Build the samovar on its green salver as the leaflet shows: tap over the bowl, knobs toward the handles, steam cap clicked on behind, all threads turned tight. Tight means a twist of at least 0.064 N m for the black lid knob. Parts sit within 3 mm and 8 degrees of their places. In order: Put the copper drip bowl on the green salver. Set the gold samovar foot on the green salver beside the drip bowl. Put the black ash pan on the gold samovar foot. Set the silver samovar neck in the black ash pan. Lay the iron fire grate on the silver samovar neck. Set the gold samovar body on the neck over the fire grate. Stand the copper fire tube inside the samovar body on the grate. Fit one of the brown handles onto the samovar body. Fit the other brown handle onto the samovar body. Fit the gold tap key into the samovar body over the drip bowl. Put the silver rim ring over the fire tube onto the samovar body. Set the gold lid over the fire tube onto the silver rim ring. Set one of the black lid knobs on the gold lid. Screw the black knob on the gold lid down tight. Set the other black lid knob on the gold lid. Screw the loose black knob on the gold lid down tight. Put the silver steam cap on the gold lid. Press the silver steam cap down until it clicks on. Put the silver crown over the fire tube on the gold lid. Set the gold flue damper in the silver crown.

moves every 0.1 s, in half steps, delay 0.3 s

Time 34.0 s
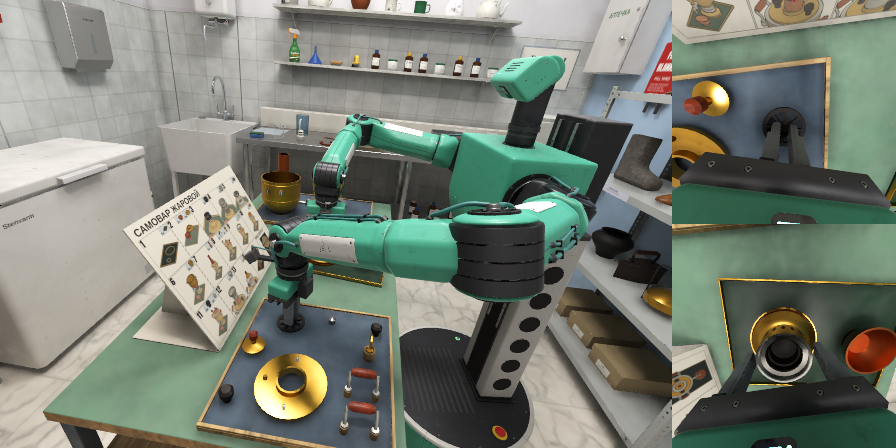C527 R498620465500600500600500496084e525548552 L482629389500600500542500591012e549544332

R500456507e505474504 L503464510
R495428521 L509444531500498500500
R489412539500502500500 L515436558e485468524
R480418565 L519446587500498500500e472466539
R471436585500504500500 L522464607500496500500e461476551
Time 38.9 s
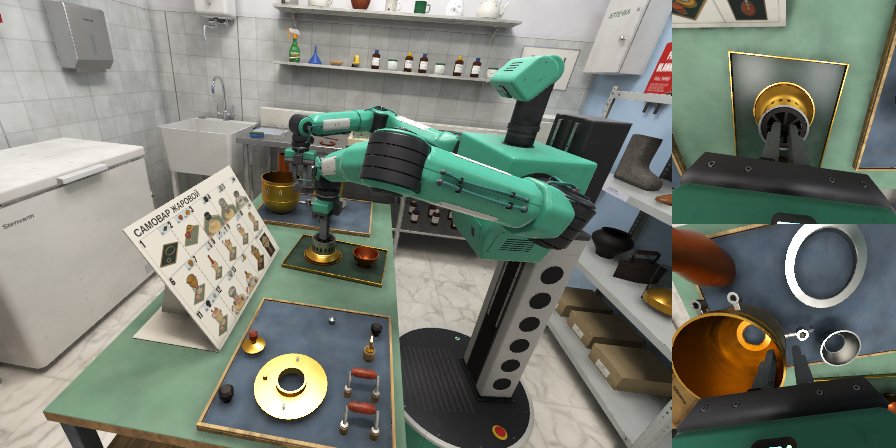C527 R471600540499600500599501486024e548543593 L498616465500600500532500595012e526532380

L503500500
L503500500
hold
hold
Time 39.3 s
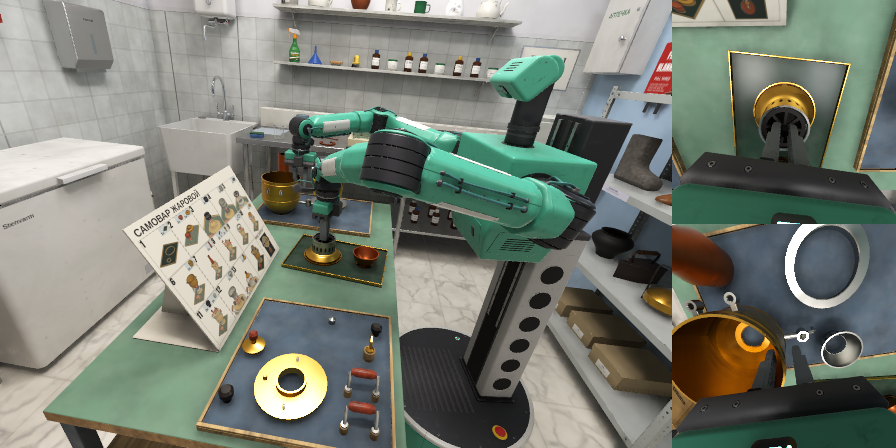C527 R471602540499600500599501486024e548544593 L498616465500600500532500595012e526532380

R502498497500500500476 L501500498500500500511
hold
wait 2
R502492497 L502492497
R502476497 L505472494
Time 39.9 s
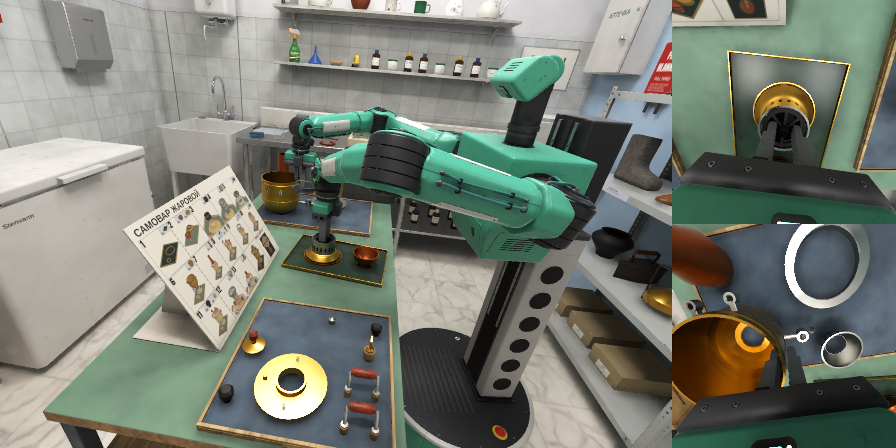C527 R471602540499600500599501486003e548544593 L498617465500600500532500595023e526532380

R507452490 L507456480
R514422478 L510448448502498501500e522472452
R522406459501502506500 L518458414500496500500e534472426
R533418440501502506500 L521478389500494500500e541488406
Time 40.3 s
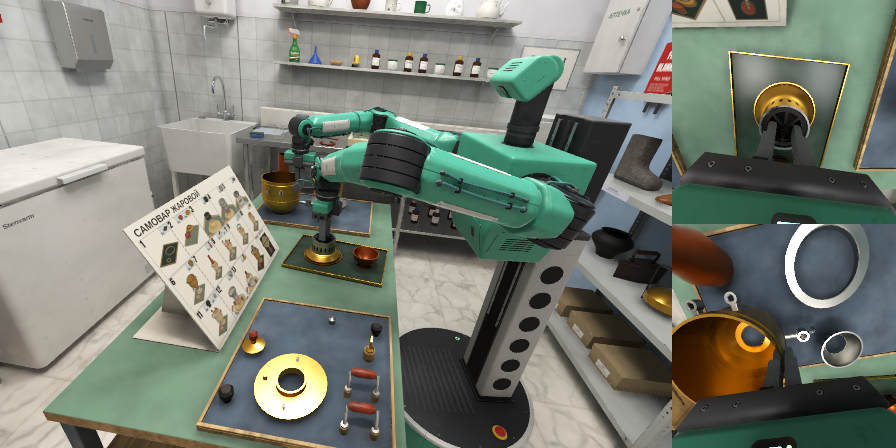C527 R471602540501600500599499486003e548544593 L498615465500600500533500595023e526531380

R542442424501502506500 L522498378500494500500e546504395
R548466416 L522506370500494500500e553512393
R553480410500504503500 L522506370e559512397
R556484405 L522506370498496499500e565518399
